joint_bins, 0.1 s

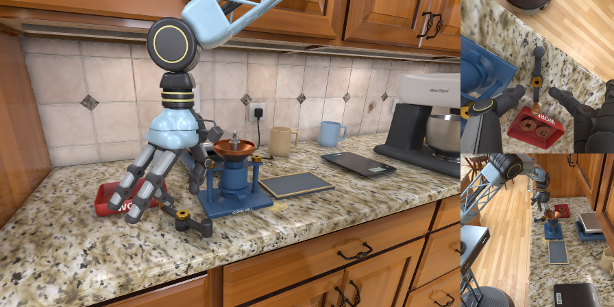R joints -24 45 45 95 -37 55 -51, 465 584 1006, -1 2 -100, -68 73 2, 45, tips 0 -36 176, 30 125 157, 0 33 178, -30 125 157. Torso joints 544. Camera 24 553 1234, 94 -15 -31, -16 -99 2

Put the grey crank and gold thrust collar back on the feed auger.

129 131 129 128 124 127 130 77 128 128 128 128 128 128 128 128 128 128 128 128 128
